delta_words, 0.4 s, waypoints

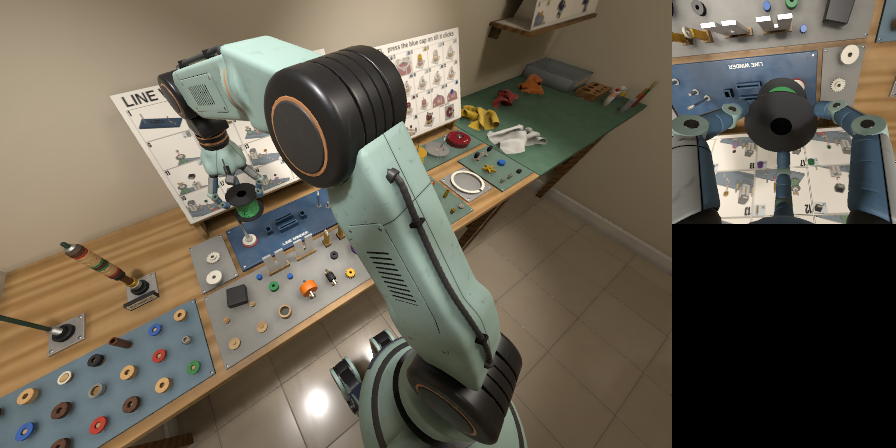R -254 444 433, 1 100 -1, -100 1 4, 79, tips 0 -52 146, 40 22 146, -40 22 147. Base. Camera 669, 0 80 60, 100 0 0

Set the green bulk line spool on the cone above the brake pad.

R left 40 down 22 near 6 tipaway 0 close 15t500505500i489495498m510495498
